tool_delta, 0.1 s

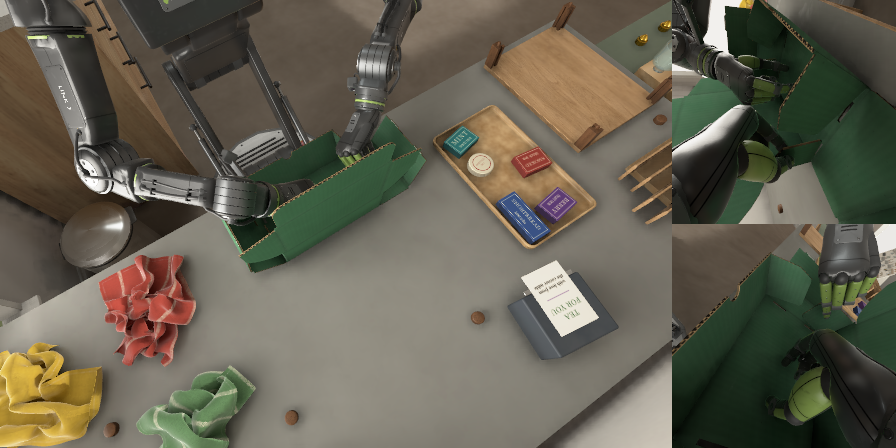R -115 724 346, 1 100 1, 87 -1 49, 28, tips 16 17 124, 16 77 125, 7 44 71, -10 41 63, -22 39 57. L 27 679 399, 38 74 -56, 83 0 55, 0, tips 14 -41 124, 16 -53 126, 7 -45 62, -10 -43 56, -22 -42 51. Base. Camera 741, -6 92 39, 100 6 0

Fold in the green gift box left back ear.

R501496514502501500485t499503500i500496500m500500499r500500499l501500499 L507501501499501499500t504480491i504521490m500501500r500500500l501500500
